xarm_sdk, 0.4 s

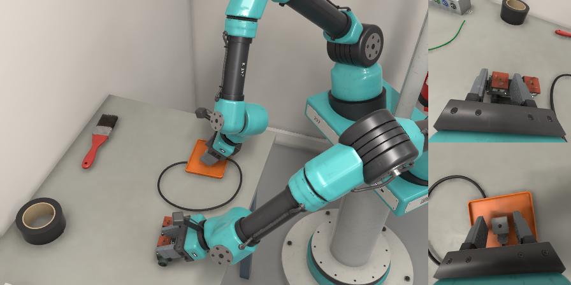R 552 -134 32, 44 -37 -82, -65 -76 -1, 50. L 780 105 56, 74 -50 -46, -56 -83 0, 44. Camera 953 757 1086, -29 -63 -72, -90 44 -2
right.set_servo_cartesian([552.2, -133.6, 32.2, -179.5, -35.2, -40.8])
right.set_gripper_position(455)
left.set_servo_cartesian([779.7, 105.3, 56.1, -179.7, -62.9, -34.3])
left.set_gripper_position(402)

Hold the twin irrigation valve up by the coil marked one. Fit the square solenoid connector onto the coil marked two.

right.set_servo_cartesian([553.6, -134.5, 29.0, -179.4, -35.2, -40.8])
left.set_servo_cartesian([782.4, 103.3, 54.4, -179.6, -62.9, -34.3])
